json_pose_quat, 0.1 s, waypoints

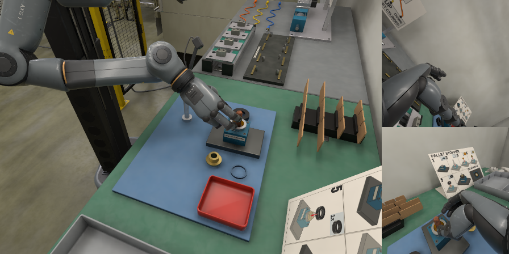R 491 -387 978, 65 26 -72, 37 -93 0, 31, tips 17 23 123, 26 70 125, 6 71 125, -13 40 66. L 423 214 1154, 4 -99 16, -100 -4 0, 96, tips 17 13 122, 29 -106 124, 6 -107 125, -18 -107 121. Base. Camera 445 -858 1379, -9 72 -69, 99 10 -3
{"right": {"position": [0.491, -0.387, 0.978], "rotation": [0.071, -0.909, -0.177, -0.370], "gripper": 0.031, "thumb": [0.017, 0.023, 0.123], "index": [0.026, 0.070, 0.125], "middle": [0.006, 0.071, 0.125], "ring": [-0.013, 0.040, 0.066]}, "left": {"position": [0.423, 0.214, 1.154], "rotation": [0.529, 0.466, -0.448, 0.550], "gripper": 0.096, "thumb": [0.017, 0.013, 0.122], "index": [0.029, -0.106, 0.124], "middle": [0.006, -0.107, 0.125], "ring": [-0.018, -0.107, 0.121]}, "base": [0.000, 0.000, 0.000]}

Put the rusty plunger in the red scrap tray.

{"right": {"position": [0.509, -0.378, 0.968], "gripper": 0.023, "thumb": [0.017, 0.029, 0.123], "index": [0.026, 0.065, 0.124], "middle": [0.006, 0.067, 0.124], "ring": [-0.013, 0.040, 0.065]}, "base": [0.000, 0.000, 0.001]}
